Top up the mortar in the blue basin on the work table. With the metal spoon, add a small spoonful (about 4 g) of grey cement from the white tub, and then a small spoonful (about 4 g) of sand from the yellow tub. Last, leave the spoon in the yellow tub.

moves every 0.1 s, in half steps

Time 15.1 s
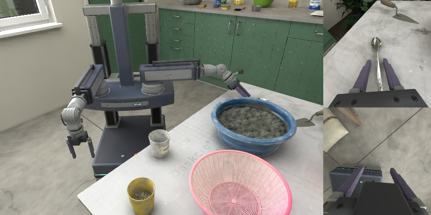C531 R399691449500600500400500497080e398628474 L627669544571564471462500408036e558628561

R500508500 L500508498
R500498500e500500500 L500498500e500500500
hold
hold
hold
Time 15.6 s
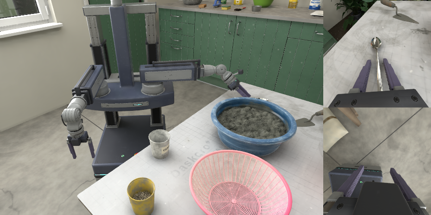C531 R399691449500600500400500497080e398628474 L627669544571564471462500408036e558628561

hold
L498498500500500500484
hold
hold
hold
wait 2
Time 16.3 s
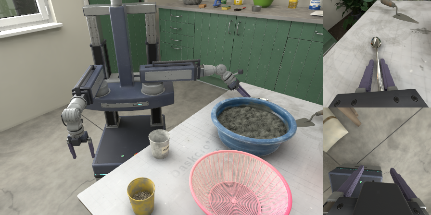C531 R399691449500600500400500497080e398628474 L627669544571564471462500408020e558628561

hold
hold
L500498498500500500480
L499498496
hold
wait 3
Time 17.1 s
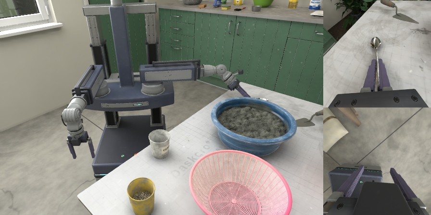C531 R399691449500600500400500497080e398628474 L627669543571564471462500408007e558628560

L500496500
R500492498e500492500 L500490500e500492500
R500482498e500484500 L500482500e500484500
R498472500e500472500 L498470500e500472500
R498464500e500464500 L498462500e500464500
R498454500e500458500 L498452500e498458500
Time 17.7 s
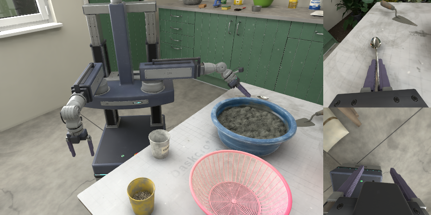C531 R399687449500600500400500497080e398624474 L627665543571564471462500408007e558624560

R500446500e500450500 L500444498e498450500
R500438500e500448500 L500436498e496448501
R500434500e500448500 L500432498e494448501
R500434498e500450500 L500434500e494450503
R500436498e500448500 L500438500e498448502
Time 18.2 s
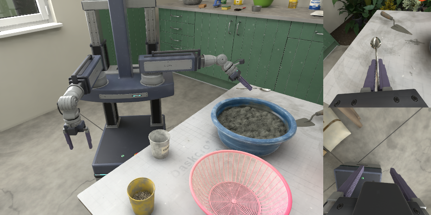C531 R399675449500600500400500497080e398612474 L627651543572563470462500408007e557612560

R500434500e500448500 L500440500e498448500
R500434500e500450500 L498440500e498450500
R500434500e500448500 L498440500e498448500
R498434498e500448500 L498440500e498448500
R498436500e500450500 L500442498e500450500
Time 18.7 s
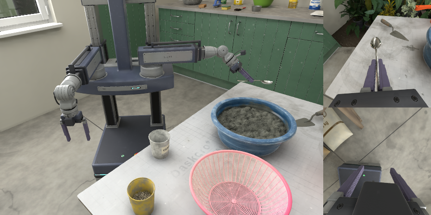C531 R399662449500600500400500497080e398599474 L627639543572563470462500408007e557599561

R498436500e500450500 L500440498e500450500
R500434500e500448500 L500440498e500448500
R500434498e500448500 L500440500e498448500
R500434498e500448500 L500440500e498448500
R500434500e500448500 L498440500e498448500
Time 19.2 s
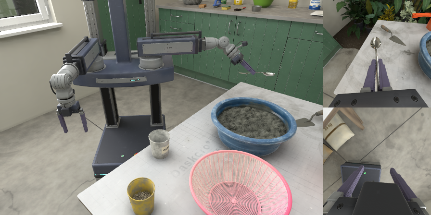C531 R399649449500600500400500497080e398587474 L627627543572563470462500408007e558587560

R500436500e500450500 L498442500e498450500
R500434500e500448500 L498438500e498448500
R498436498e500448500 L500440500e500448500
R498436500e500448500 L500440498e500448500
R498436500e500448500 L500442498e500448500
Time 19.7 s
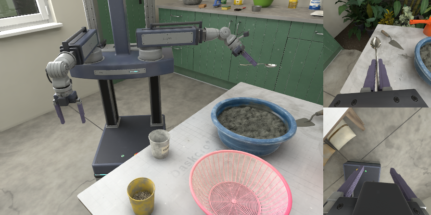C531 R399637449500600500400500497080e398574474 L627614543572563470462500408007e557574561

R500436500e500448500 L498440498e498448500
R500436498e500448500 L498440500e498448500
R500434498e500448500 L498438500e498448500
R500436498e500450500 L500440500e500450500
R498440500e500448500 L500446498e502448500
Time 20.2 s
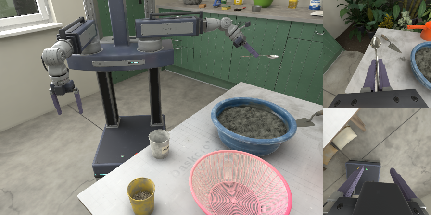C531 R399625449500600500400500497080e398562474 L627602543572563470462500408007e557562561

R498448500e500448500 L500454498e506448497
R498460500e500462500 L500464498e504462499
R500476498e500476500 L500476500e502476500
R500490498 L498488500
hold
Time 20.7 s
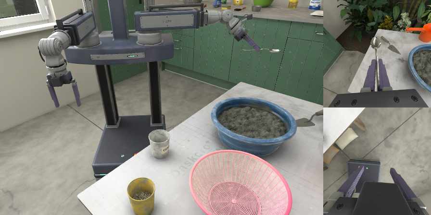C531 R399616449500600500400500497080e398554474 L627594543571565471462500408007e558554560

hold
hold
L493502491500504502500
L485508480503510506500
L473516465505518509500
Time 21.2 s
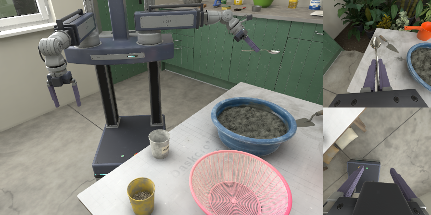C531 R399617449500600500400500497080e398554474 L626596541568566469458500409007e558554560

L464522452508524513500
L460526441510530517500
L457530435510536519500
L453530431512538519500
L444530428514538518500
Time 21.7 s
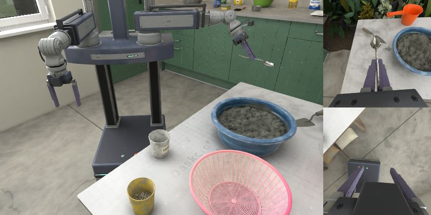C531 R399616449500600500400500497080e398554474 L616603527549577460436500423007e560554554

L436530428516536518500
L430528428516536518500
L426526429518538516500
L426524427518538514500
L424522427518538514500
